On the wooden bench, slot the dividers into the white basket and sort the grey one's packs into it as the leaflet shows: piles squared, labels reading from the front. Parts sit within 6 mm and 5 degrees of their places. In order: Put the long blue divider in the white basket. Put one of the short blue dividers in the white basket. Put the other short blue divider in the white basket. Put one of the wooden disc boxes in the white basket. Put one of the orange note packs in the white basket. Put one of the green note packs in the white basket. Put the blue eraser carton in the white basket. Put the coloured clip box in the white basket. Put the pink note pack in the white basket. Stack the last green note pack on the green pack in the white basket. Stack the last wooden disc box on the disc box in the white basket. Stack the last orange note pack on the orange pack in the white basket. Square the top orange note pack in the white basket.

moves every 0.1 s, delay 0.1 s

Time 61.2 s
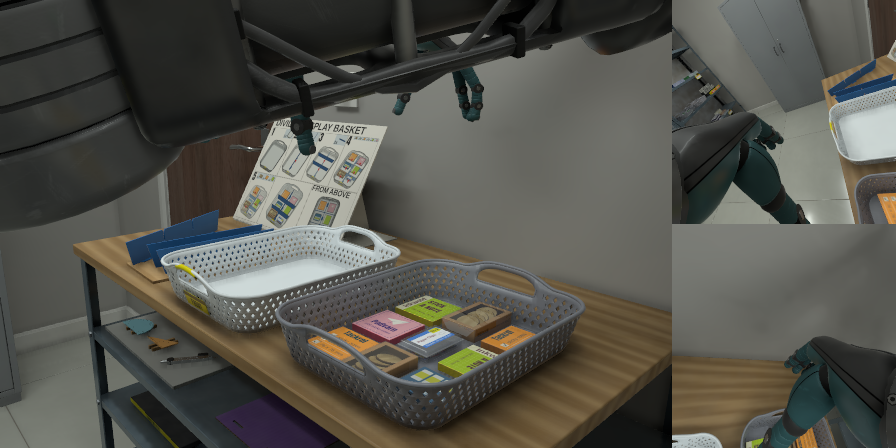C515 R539514483493600505599506515096t515488623i521606624m504606625r487607622e602440466 L480516399496599512590509456096t515512623i521394624m504394625r487393622e472500301

hold
R500498500 L500498500
R500493500e500493500 L500493500e500493500
R500486500e500486500 L500486500e500486500
R500480500e500480500 L499480500e500480500
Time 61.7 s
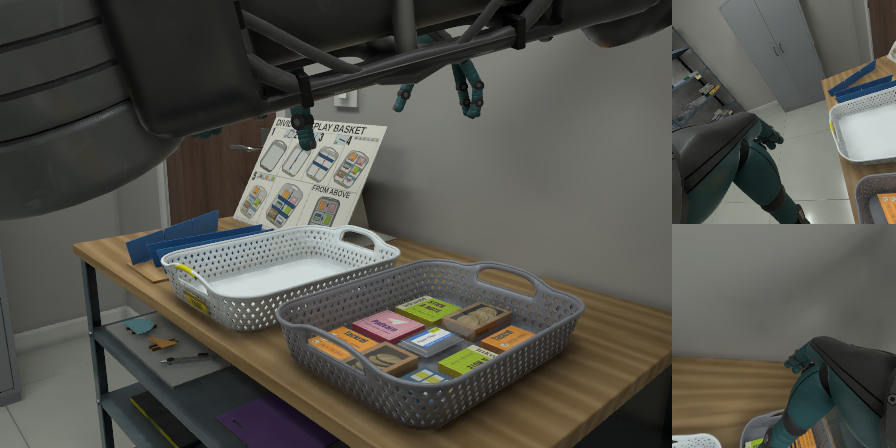C515 R539511483493600505599506515096t515488623i521606624m504606625r487607622e602437466 L480513399496599512589509456096t515512623i521394624m504394625r487393622e472497301

R500476500e501478500 L500476500e499479501
R500474500e501477500 L500474500e499478502
R500477501e500478500 L500476500e500478501
R500478500e500478500 L500478500e500478500
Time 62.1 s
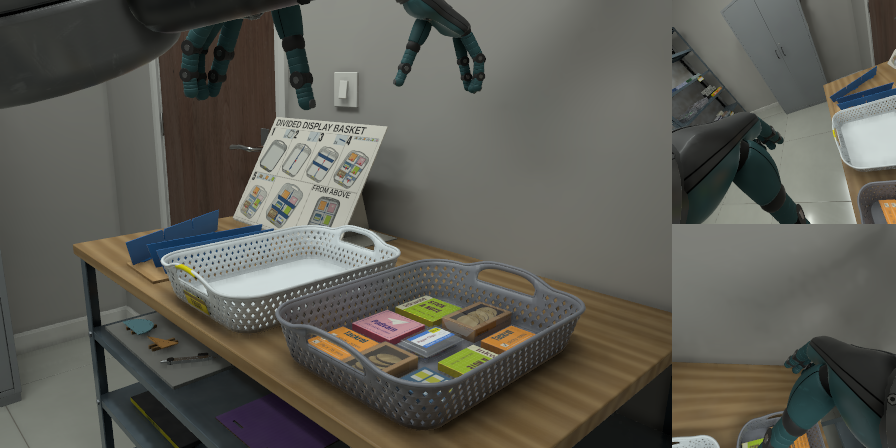C515 R539502483493600505599506515096t515488623i521606624m504606625r487607622e603430466 L479504399496599512590509456096t515512623i521394624m504394625r487393622e472490301

R500478500e500478500 L500479500e500478500
R500478500e500478500 L500479500e500479500
R500480500e500479500 L500479500e500479500
R500479500e500479500 L500479500e500479500
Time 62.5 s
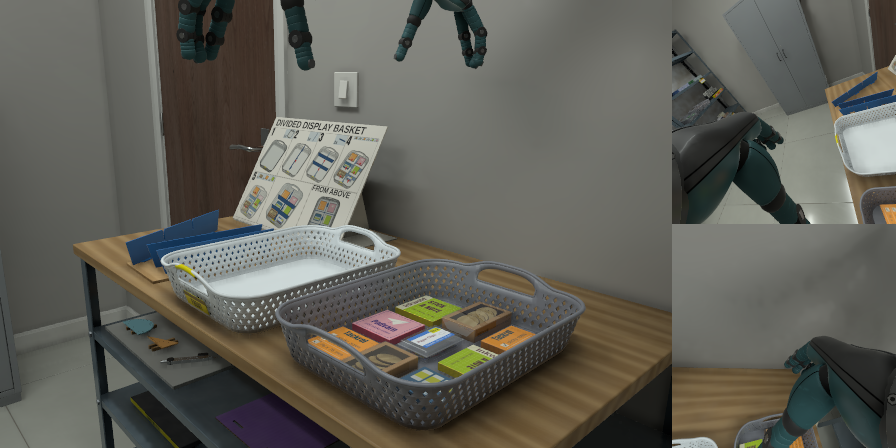C515 R539492483493600505599506515096t515488623i521606624m504606625r487607622e603421466 L479495399496599512590509456096t515512623i521394624m504394625r487393622e472481301

R500480500e500479500 L500480500e500479500
R500479500e500479500 L500479500e500479500
R500479500e500479500 L500479500e500479500
R500480500e500479500 L500480500e500479500
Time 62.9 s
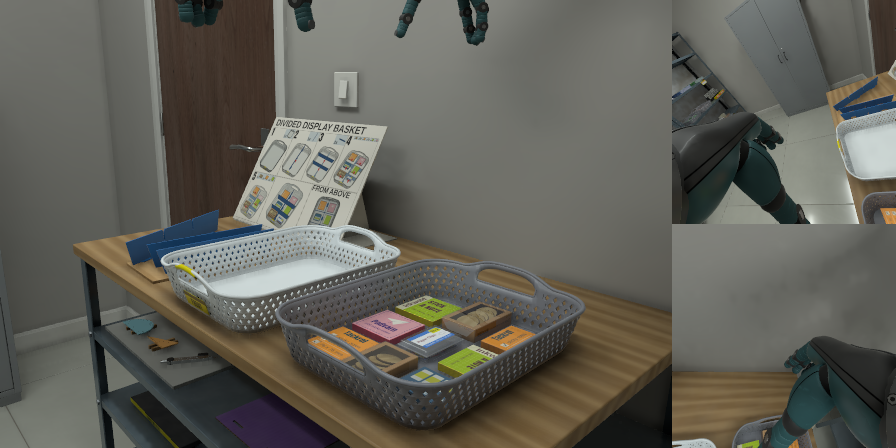C515 R539482483493600505599506515096t515488623i521606624m504606625r487607622e603410466 L479484399496599512590509456096t515512623i521394624m504394625r487393622e472469301

R500485500e499481501 L500485500e501480498
R500491500e499487501 L500491500e501485497
hold
hold
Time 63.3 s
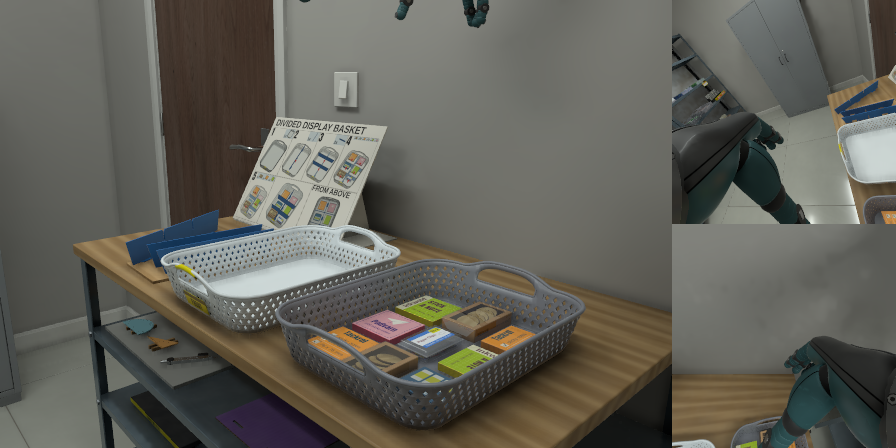C515 R539478483493600505599506515096t515488623i521606624m504606625r487607622e602404466 L479480399496599512590509456096t515512623i521394624m504394625r487393622e472463301

hold
hold
hold
B502500500
B508500500
